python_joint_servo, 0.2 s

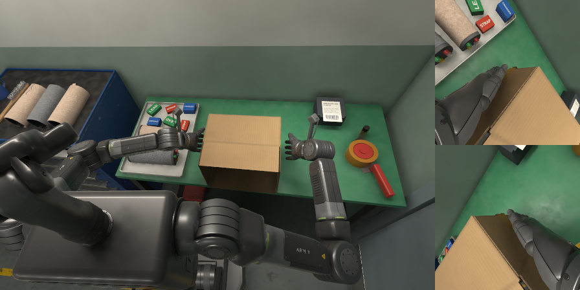R joints -17 55 21 106 83 -66 87, 400 -393 144, 34 86 -37, 41 -49 -77, 28, tips 55 104 74, 27 142 99, 4 153 102, -18 145 97, -40 123 85. L joints 60 12 -82 101 36 -62 164, 427 -170 146, 11 -92 -37, -53 -37 76, 30, tips 56 -104 74, 26 -144 97, 5 -154 102, -18 -145 97, -39 -122 86. Torso joints 334. Base. Camera -99 -290 945, 53 12 -84, 3 -99 -12
right.servo_j([-0.293, 0.960, 0.372, 1.847, 1.442, -1.151, 1.517])
right.gripper.move(0.028)
right.move_thumb(0.055, 0.104, 0.074)
right.move_index(0.027, 0.142, 0.099)
right.move_middle(0.004, 0.153, 0.102)
right.move_ring(-0.018, 0.145, 0.097)
right.move_little(-0.040, 0.123, 0.085)
left.servo_j([1.040, 0.216, -1.430, 1.764, 0.634, -1.089, 2.865])
left.gripper.move(0.030)
left.move_thumb(0.056, -0.104, 0.074)
left.move_index(0.026, -0.144, 0.097)
left.move_middle(0.005, -0.154, 0.102)
left.move_ring(-0.018, -0.145, 0.097)
left.move_little(-0.039, -0.122, 0.086)
torso.move(0.334)
base.move(0.000, 0.000, 0.000)

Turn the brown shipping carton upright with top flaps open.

right.servo_j([-0.422, 0.775, 0.497, 1.911, 1.418, -0.984, 1.282])
right.move_index(0.027, 0.141, 0.099)
right.move_ring(-0.017, 0.145, 0.098)
right.move_little(-0.041, 0.122, 0.085)
left.servo_j([0.861, 0.232, -1.405, 1.852, 0.227, -1.090, 2.865])
left.gripper.move(0.029)
left.move_thumb(0.057, -0.104, 0.074)
left.move_little(-0.040, -0.124, 0.085)
